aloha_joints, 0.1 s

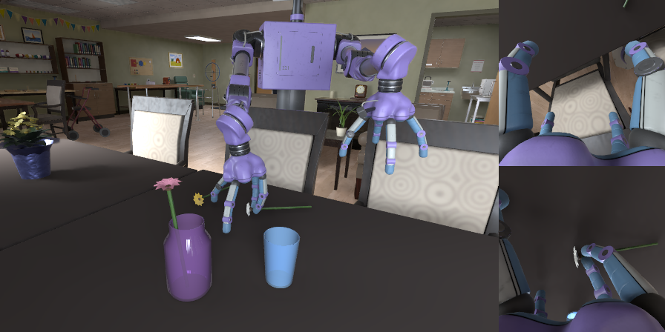R joints 47 6 41 52 -111 -24, 723 -280 785, -2 21 -98, 57 80 16, 135, tips 0 -141 158, 13 -1 181, -1 13 181, -140 0 160. L joints 70 -15 25 37 -131 131, 746 101 968, -12 12 -99, -33 -94 -8, 195, tips 0 110 179, 110 0 179, 0 -110 179, -110 0 179. Camera 1517 -376 1177, -95 10 -31, 10 99 2
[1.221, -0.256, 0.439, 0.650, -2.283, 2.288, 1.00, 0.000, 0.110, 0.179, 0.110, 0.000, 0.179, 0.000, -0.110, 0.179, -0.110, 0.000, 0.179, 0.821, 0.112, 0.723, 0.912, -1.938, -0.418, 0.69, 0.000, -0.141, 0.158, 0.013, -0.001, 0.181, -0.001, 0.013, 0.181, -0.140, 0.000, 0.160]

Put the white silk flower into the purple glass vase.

[1.221, -0.256, 0.439, 0.650, -2.283, 2.288, 1.00, 0.000, 0.110, 0.179, 0.110, 0.000, 0.179, 0.000, -0.110, 0.179, -0.110, 0.000, 0.179, 0.801, 0.102, 0.789, 0.887, -1.967, -0.415, 0.61, 0.000, -0.142, 0.157, 0.007, 0.005, 0.176, 0.005, 0.007, 0.176, -0.140, 0.000, 0.160]
